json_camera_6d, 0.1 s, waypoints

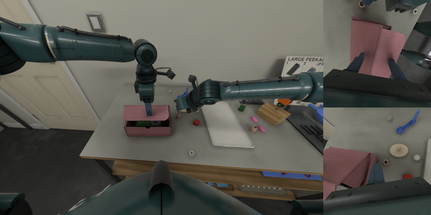R 85 -5 529, -30 19 93, 91 -23 34, 0. L -49 -5 452, 0 74 68, 1 68 -74, 69. Base. Head 0 43. Camera 483, 0 -73 -68
{"right": {"position": [0.085, -0.005, 0.529], "rotation": [-0.279, -0.954, 0.109, 0.913, -0.228, 0.339], "gripper": 0.000}, "left": {"position": [-0.049, -0.005, 0.452], "rotation": [1.000, -0.009, 0.006, 0.011, 0.676, -0.737], "gripper": 0.069}, "base": [0.000, 0.000, 0.000], "head": [-0.001, 0.751]}

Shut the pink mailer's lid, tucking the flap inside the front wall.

{"right": {"position": [0.072, -0.017, 0.560], "rotation": [-0.328, -0.916, 0.232, 0.882, -0.209, 0.422], "gripper": 0.000}, "left": {"position": [-0.049, -0.005, 0.452], "rotation": [1.000, -0.009, 0.006, 0.010, 0.677, -0.736], "gripper": 0.070}, "base": [0.000, 0.000, 0.000], "head": [0.002, 0.751]}
